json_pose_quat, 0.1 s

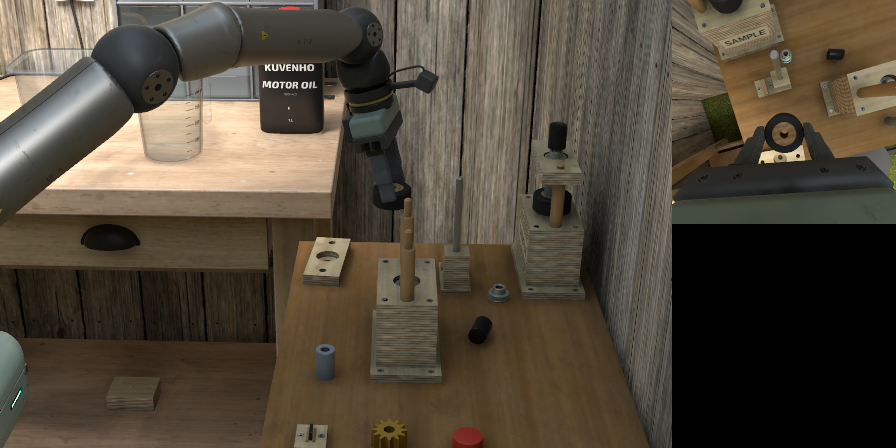R 605 455 156, 24 -5 -97, -21 -98 0, 55. Camera 578 -954 748, -4 91 -42, 100 4 -1
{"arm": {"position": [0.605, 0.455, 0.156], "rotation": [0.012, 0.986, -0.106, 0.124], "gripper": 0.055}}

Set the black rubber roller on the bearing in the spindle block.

{"arm": {"position": [0.590, 0.422, 0.193], "rotation": [0.020, 0.976, -0.179, 0.121], "gripper": 0.042}}
